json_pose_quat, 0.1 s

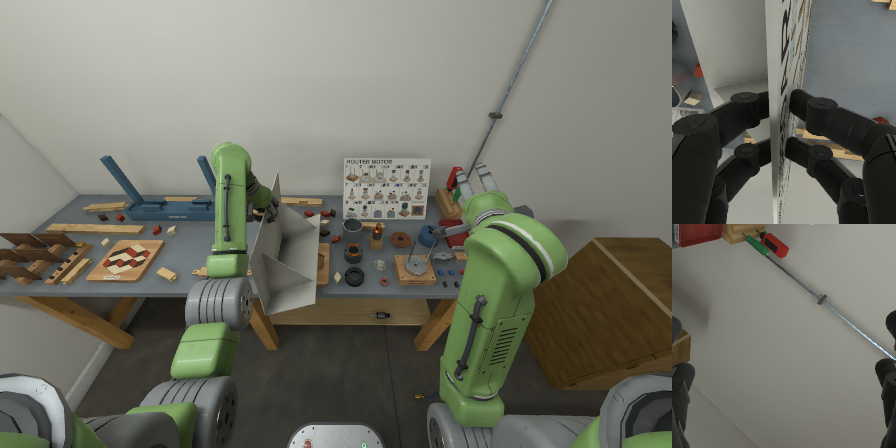R 486 -305 517, 82 -41 -39, 55 39 74, 126, tips 18 -74 147, 18 74 147, -18 74 147, -18 -74 147. L 662 219 323, 30 -7 -95, -1 100 -8, 0, tips 18 8 145, 18 -5 145, -18 -6 146, -18 6 146. Base. Head 0 45. Camera 115 -1 832, 71 0 -71, 0 -100 0
{"right": {"position": [0.486, -0.305, 0.517], "rotation": [0.535, 0.536, 0.640, 0.129], "gripper": 0.126, "thumb": [0.018, -0.074, 0.147], "index": [0.018, 0.074, 0.147], "middle": [-0.018, 0.074, 0.147], "ring": [-0.018, -0.074, 0.147]}, "left": {"position": [0.662, 0.219, 0.323], "rotation": [0.154, -0.010, 0.987, -0.037], "gripper": 0.000, "thumb": [0.018, 0.008, 0.145], "index": [0.018, -0.005, 0.145], "middle": [-0.018, -0.006, 0.146], "ring": [-0.018, 0.006, 0.146]}, "base": [0.000, 0.000, 0.000], "head": [-0.001, 0.785]}

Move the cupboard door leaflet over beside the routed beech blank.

{"right": {"position": [0.486, -0.304, 0.517], "rotation": [0.535, 0.536, 0.640, 0.128]}, "left": {"position": [0.662, 0.233, 0.308], "rotation": [0.154, -0.014, 0.987, -0.039], "thumb": [0.018, -0.014, 0.133], "index": [0.018, 0.025, 0.126], "middle": [-0.018, 0.029, 0.120], "ring": [-0.018, -0.027, 0.122]}}
